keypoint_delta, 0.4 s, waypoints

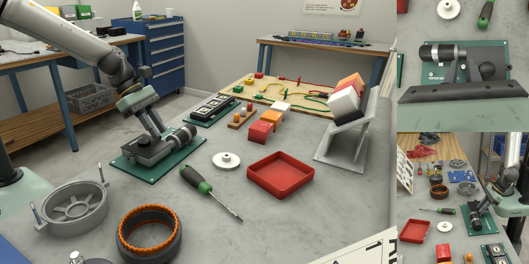R -111 348 638, 53 80 -29, -48 0 -88, 24. Base. Camera 415, 0 48 88, 100 0 0

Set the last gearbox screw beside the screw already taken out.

R500500500489500480512499521 B500500500
